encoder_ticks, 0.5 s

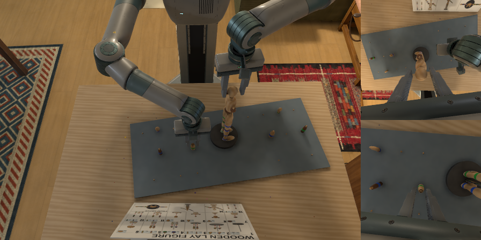R joints 91 12 -101 76 -86 80 58, 681 -14 74, 0 0 -100, -10 100 0, 26. L joints 124 25 -109 88 -60 88 67, 621 121 353, 1 0 -100, 16 -99 0, 49. Torso joints 762. Base. Camera 1128 7 1089, -48 -6 -88, -3 100 -6
3088,2182,903,2908,1064,2961,2705,26,3464,2329,812,3049,1371,3054,2811,49,762,0,0,2048

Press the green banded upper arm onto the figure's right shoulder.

3085,2182,901,2908,1063,2959,2706,0,3481,2321,824,3019,1386,3085,2798,49,762,0,0,2048
